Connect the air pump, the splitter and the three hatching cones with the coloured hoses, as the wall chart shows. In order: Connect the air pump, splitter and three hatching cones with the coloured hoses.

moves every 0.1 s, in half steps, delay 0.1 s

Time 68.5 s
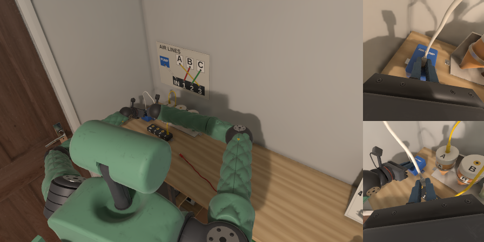C538 R445728573485558580598500518013e551681447 L421756616544548576587500450012e330716466

L502500496
L502498496
L502498496499500502511
hold
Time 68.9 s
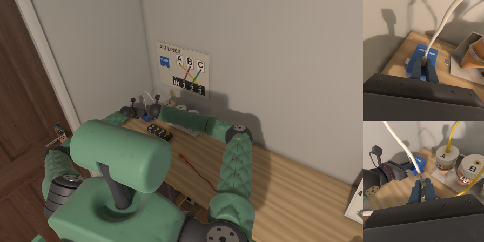C538 R445728573485558580598500518013e551681447 L421756616544549576587500450012e330716466

L504496497
hold
L503492495500500500507
hold
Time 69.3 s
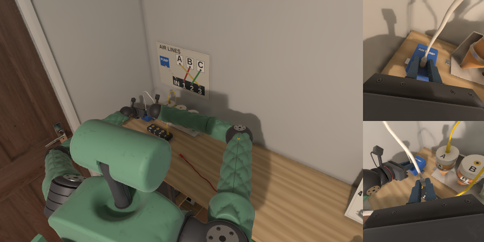C538 R445728573485558580598500518013e551681447 L421757616543549576587500450031e330716467

L499494493
L493492483e501496503
R498502495 L484488467e482492491
R484524483502500501500 L467478439e454488471
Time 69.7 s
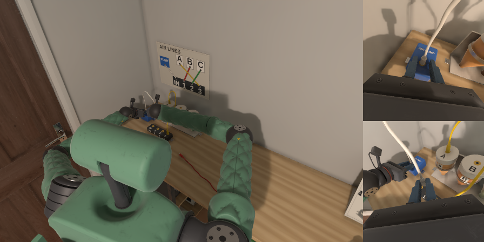C538 R445728573485558580598500518013e551681447 L420756614543549576587500450030e328715466

R472550472504500500500 L454470417497500501500e436476459
R469560481 L446470410484502509500
R474554502 L450474415467506519500
R483548523502500501500 L454478428459510526500
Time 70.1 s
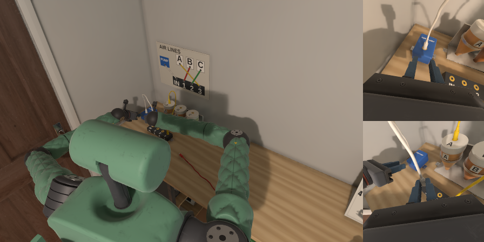C538 R440738570485556581598500518013e548688447 L410751598541557571586500450030e314708457

R490544536 L454478437455510528500
R492538541e431522511 L453474443456510527500
R492532541e429516510 L455472449463508523500
R492526536 L467474464476504515500
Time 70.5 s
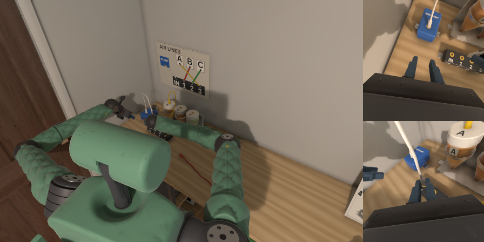C538 R437749578485556582598500518013e539694448 L399747585532582548583500444030e307695456

R496520529 L485484481490502506500
R497512519 L496492491
R501506507
R500500500
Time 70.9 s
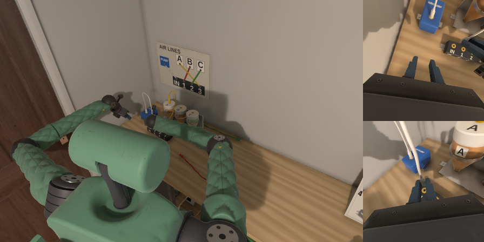C538 R436753584485556582598500518013e531696448 L396745582529586541582500443030e306692456

hold
hold
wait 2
R497506494
R494514490
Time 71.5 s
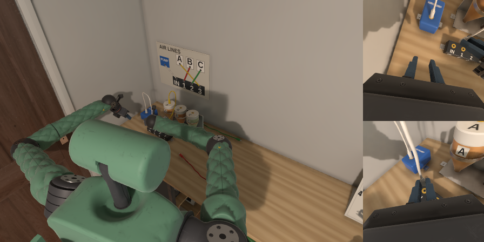C538 R436753585485556582598500518013e530696448 L396745582529586541582500443030e306692456

R494518490
R496518491
R498516492
R500512496
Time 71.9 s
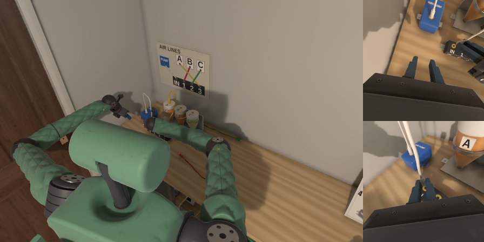C538 R434758583485556582598500518013e529699448 L396745582529586541582500443030e306692456

R502510496
R502512496
R502512496
R499514497
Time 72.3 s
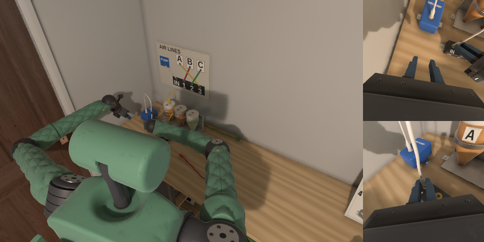C538 R434761583485556582598500518013e528701447 L396745582529586541582500443030e306692456

R499518497500500500500 L499496497
R499520497
hold
hold
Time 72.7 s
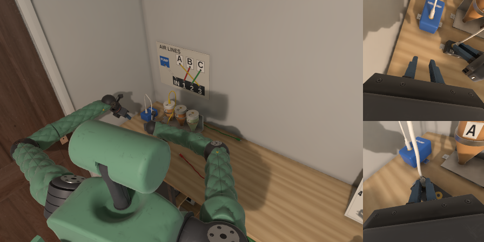C538 R434763583485554583598500518013e527703447 L396744582529586541582500443030e306692456

hold
hold
R501504498
R502500496
R502498496e475494505
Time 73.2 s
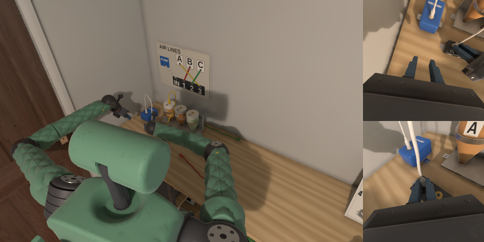C538 R434763583485555582598500518013e527703447 L396745582529586541582500443030e306692456

R500498496498502499511
hold
R499496497500500500500
hold
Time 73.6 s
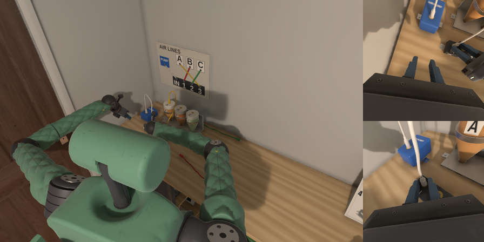C538 R434764583486555582599500517024e527702447 L396745582529587541582500443030e306692456

R500494496500500500507
hold
R501494494 L502496496
R505488482 L509496491
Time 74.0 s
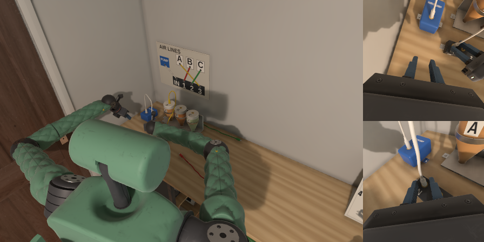C538 R434763583486555582598500517031e527701447 L396744582529586541582500443030e306692456

R507478465 L520496483499502502500
R514460439 L538494470498506504500
R517444416 L554492458495512504500
R522434399e578484489 L563492450492522507500
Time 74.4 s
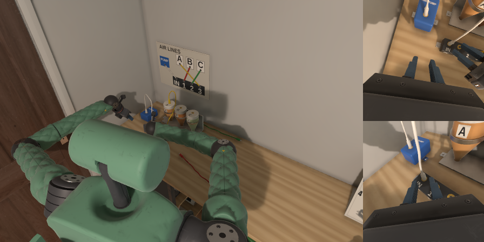C538 R436757574486555582599500517031e535701446 L401744578529587539580500441030e306692456

R525436393e577480487 L564494448488530510500
R531444394496498500500e576476484 L562496447486536513500
R542452391491498500500e581472480 L564496443485542515500
R554468393481494497500e579466479 L564494443486544518500
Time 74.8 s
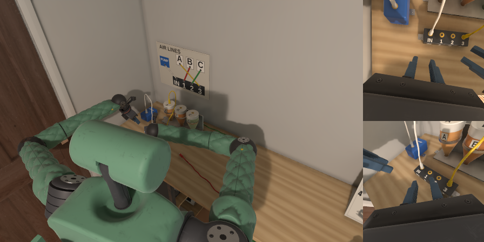C538 R442745552485556581598500518031e556695443 L415744567529592525564501424030e311693460

R568482393473492495500e584458474 L563496445488544519500
R578492392465490493500e583452472 L563494445490544519500
R580498395460490490500e574450471 L559496448491540520500
R582500396458488489500e568450470 L558496449491540520500
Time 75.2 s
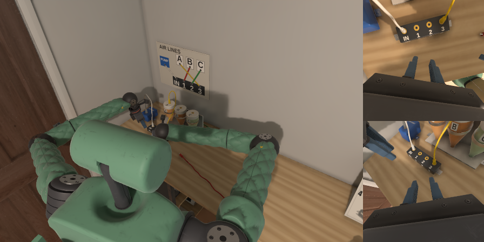C538 R457742530483572567597500524031e576686436 L428744556521597509537501407030e319695467

R585502396458488489500e565454467 L556498450493542521500
R587502395457488486500e562460465 L555498452496542520500
R586502394457488486500e554464465 L557498453498540521500
R587502392457488486500e554468463 L557502451499542522500
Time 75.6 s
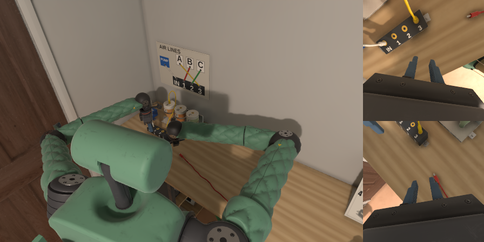C538 R475743508486590542595499532031e591676428 L440744546507600501507500400030e329696474

R587504396460490486500e549476463 L557502453502540522500
R587504396459490483500e546478464 L556504455503540520500
R587506396459488483500e541480465 L556504455503540520500
R587506396459488483500 L555504457505540521500
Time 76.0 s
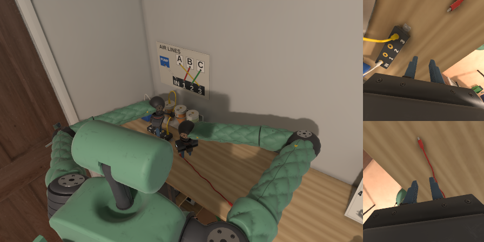C538 R493744486494599515592499539031e604669419 L452745537492600502477500403030e341697481

R589508396459488483500 L557506456508540520500
R590508394460488481500 L558506458510542519500
R593508393461490479500 L556508457510542519500
R590506394461490479500e528486469 L555508461511542517500
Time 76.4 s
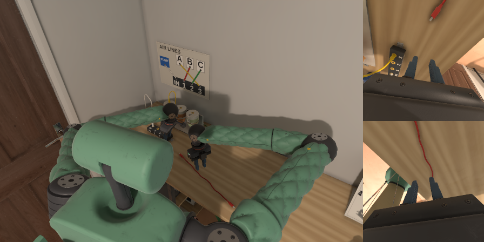C538 R512746465507599487588500547031e613665410 L464747528479597513448500414030e352697486

R589508396462488478500e524486472 L553510465512540515500e559498520
R587510399462488478500e523492474 L550518465513538514500
R587516404465490477500 L548522469514536512500
R576530416472492481500 L542532472511528510500
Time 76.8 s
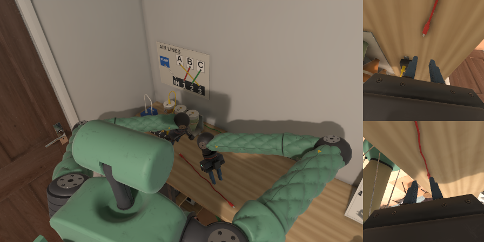C538 R531749443524590463584500554031e620661403 L475751521475592528426500433030e362696490

R562538431480494487500 L533532477508518506500
R542542450488496493500 L524532481
R526536468 L516524486
R513524484 L509514491
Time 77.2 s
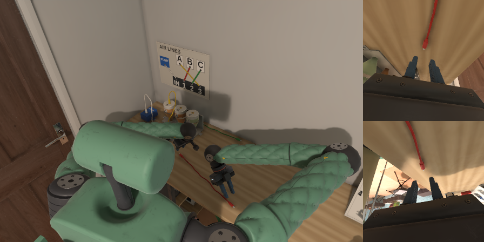C538 R542757430532582453582500558031e625665396 L482758517474590536418500442030e369699491

R505512491 L503506495500502500500
hold
hold
hold
hold
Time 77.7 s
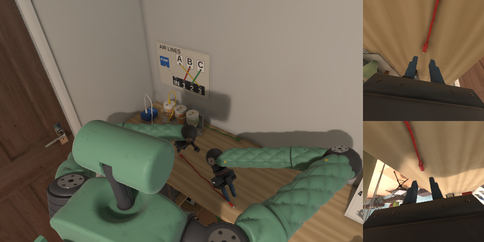C538 R544760429533582453582500558031e626667395 L483760516475590536418500443030e371700491

hold
R497498501 L498498499
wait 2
L498496499
hold
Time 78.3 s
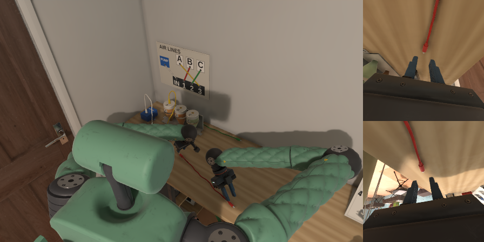C538 R543760429533582453582500558031e625667395 L482760516475590536418500443030e371700491

R501500498 L499498497
R501514498 L500512496
R500528496 L499528497
R500538496e489524512 L499540497
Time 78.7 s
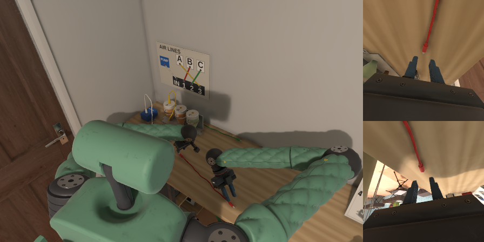C538 R544761429533582453582500558031e625668395 L482761516475590536418500443030e370701491

R501542498e488522514 L499542497501498498500
R501538498501500498500 L499536497
R499526497 L499526497
R499514497500500500500 L499514497
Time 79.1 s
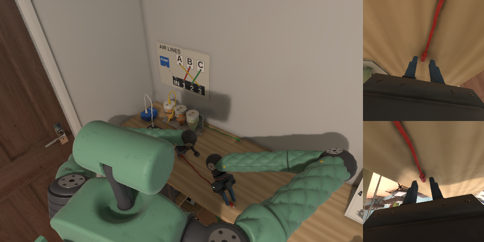C538 R544770429533582453582500558031e624672397 L482770516475590536419500442030e371705490

R499506497 L499506497
hold
hold
R501498498500500500470 L501498498500500500470
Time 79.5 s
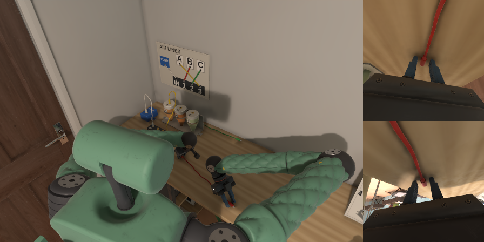C538 R544772429533582453582500558031e624673397 L482772516475590536418500442030e371706490

hold
hold
L499496497
hold
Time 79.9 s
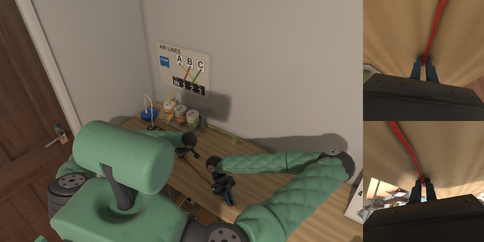C538 R544772429533582453582500558013e624673397 L482773516475590536419500442013e371706490

hold
hold
R499482497 L498488499
R498460499 L498476499
R496430503502500501500 L498460499
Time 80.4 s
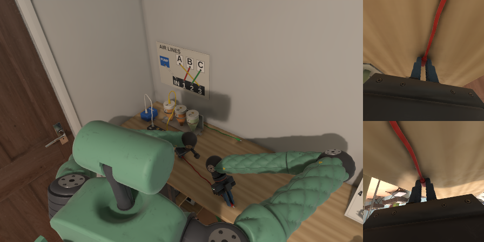C538 R544771429533582453582500558013e624673397 L482772516475590536418500442012e371706490

R493406510504500502500 L497448501498498499500
R484396530507498504500 L489440508494492494500
R475400552513498509500e492448511 L480444517487486491500e496492500
R467412575519498515500 L469452524480476483500e470494493
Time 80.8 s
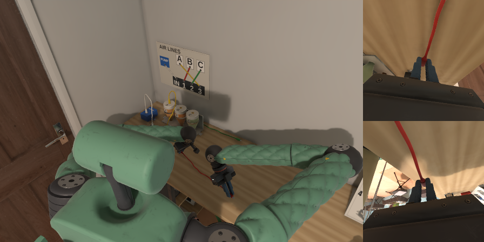C538 R542754432532584456581500558013e625663395 L481762517476591533420501440012e369701491

R464426590525496518500 L464460529475468478500
R462434593527494521500 L461464531476462473500
R462442593529494522500 L462470530477462472500
R463450596531494523500 L462472530479460471500
